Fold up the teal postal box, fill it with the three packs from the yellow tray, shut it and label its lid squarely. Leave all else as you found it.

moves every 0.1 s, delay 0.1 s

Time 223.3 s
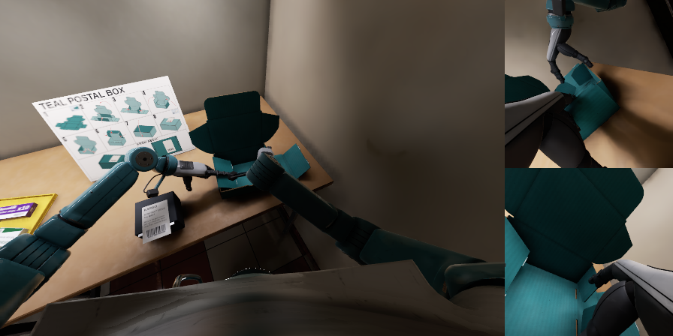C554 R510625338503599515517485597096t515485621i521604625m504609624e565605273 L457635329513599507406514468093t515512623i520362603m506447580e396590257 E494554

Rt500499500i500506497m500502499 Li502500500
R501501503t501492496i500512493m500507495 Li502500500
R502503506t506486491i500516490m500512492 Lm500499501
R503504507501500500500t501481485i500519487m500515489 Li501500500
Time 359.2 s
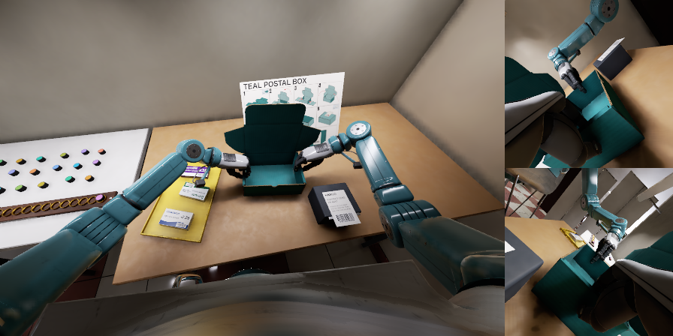C554 R546632344475597500404475491000t517541622i517560623m506546561e588595281 L493632337525596509406526480000t513466623i517449624m507454562e418593273 E494554

R497517500497500493500
hold
hold
hold
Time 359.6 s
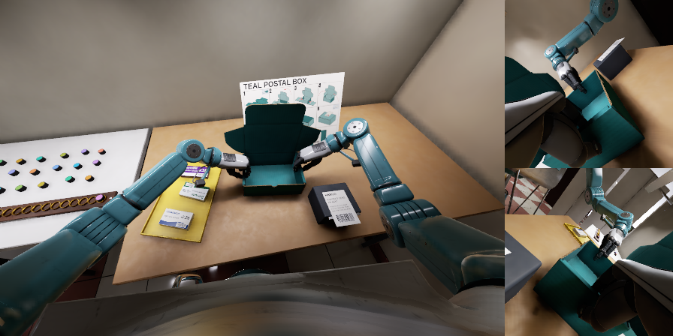C554 R546632344478598500403478491000t517541622i517560623m506546561e588595282 L493632337525596509406527481000t513466623i517449624m507454562e418593273 E494554

L500517498t506466484i506529482m500501501
L500518498t505472488i505523487
L500519498t505476490i504520489
L500520498t504479492i503517491
Lt504481494i503515493
Lt503482494i502514493
Lt503483495i502513494
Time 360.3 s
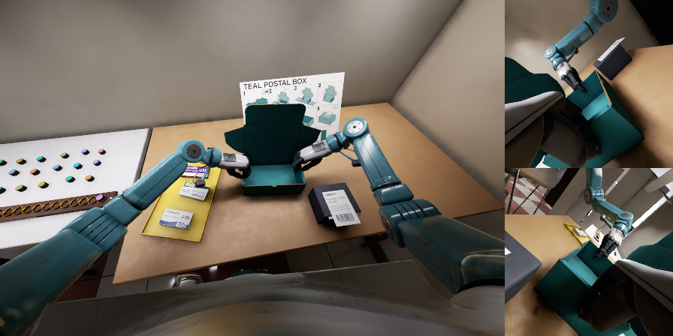C554 R546632344478598500403478491000t517541622i517560623m506546561e588595282 L493632337525596510406527481002t514467623i517448624m507453561e418593273 E494554

Lt503484495i502512495
hold
Li502511495
Lt503485496
R497514501497500500500t500507498i501495498m500500501 L499517502497504501500t502492498i501506498m500501501
